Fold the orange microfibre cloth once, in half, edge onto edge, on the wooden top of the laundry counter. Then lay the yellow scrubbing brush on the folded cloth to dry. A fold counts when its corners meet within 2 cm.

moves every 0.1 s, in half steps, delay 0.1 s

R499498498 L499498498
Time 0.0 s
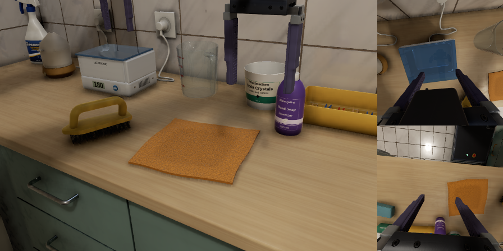C526 R523550374500600500416500554080e501487360 L442550508500600500584500446080e429487487

R499498506500494500500 L508498491500504500500
R498498510500484500500 L520498474500512500500
R494498515500474500500 L535498454500522500500
R494498521500464500500 L546498439500530500500
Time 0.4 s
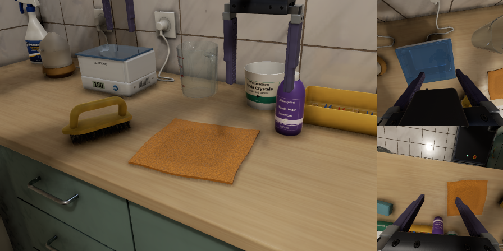C526 R522550375500600500412500548080e501487361 L445550506500600500581500442080e430487486

R495498525500460500500 L553498429500532500500
R495498525500458500500 L552498427500534500500
R493498526500458500500 L549498424500534500500
R493498526500456500500 L548498425499534498500
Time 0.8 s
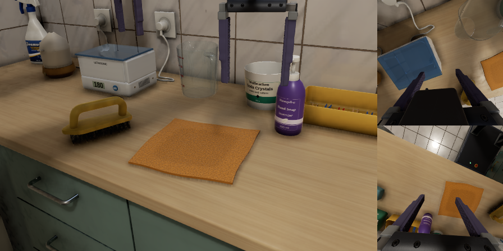C526 R521550380500600500402500520080e501487366 L456550490499600500564500423080e440487471

R493498526500458500500 L545498425499534498500
R493498526500458500500 L543498423500534500500
R493498526500458500500 L542498422500534500500
R492498525502456499500 L539498422500534500500
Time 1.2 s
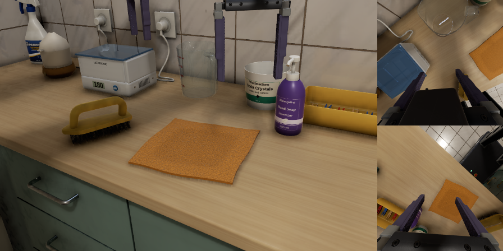C526 R520550385500600500400500495080e500487370 L464550477500600500548500412080e445487461

R492498525503458500500 L535498423499534498500
R490498526501458502500 L532498422499534498500
R491498528500458500500 L531498421500534500500
R490498526500458500500 L531498421500534500500
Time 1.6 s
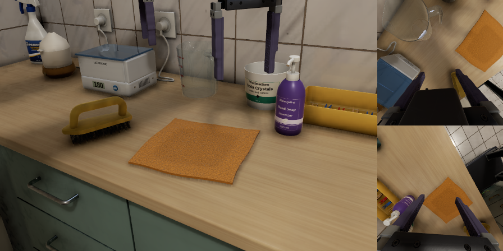C526 R519550390500600500406500466080e499487374 L471550462500600500526500404080e451487448

R490498526500458500500 L528498420500534500500
R489498527500458500500 L525498423499534498500
R489498527500458500500 L524498421499534498500
R490498526500458500500 L521498421500534500500
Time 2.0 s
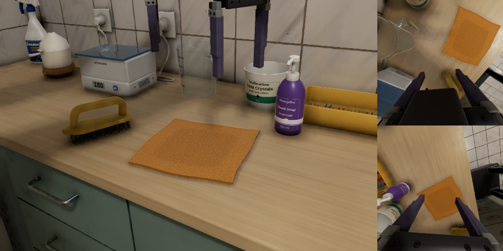C526 R517550395500600500419500441080e498487378 L476550447500600500503500400080e455487434

R490498526500458500500 L518498421500534500500
R489498527500456500500 L515498421500534500500
R487498526500456500500 L514498419500534500500
R487498526500458500500 L512498420500534500500
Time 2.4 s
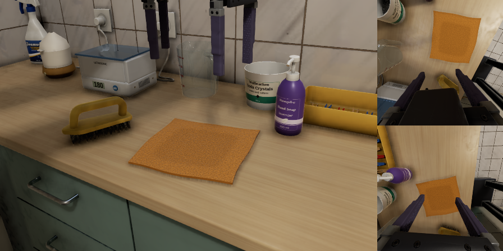C526 R515550400500600500440500420080e497487383 L480550432500600500481500402080e458487421

R489498522502464499500 L509498431499530498500
R491498518502470499500 L506498447499524498500
R494498512500482500500 L503498466500514500500
R495498507500492500500 L500498484
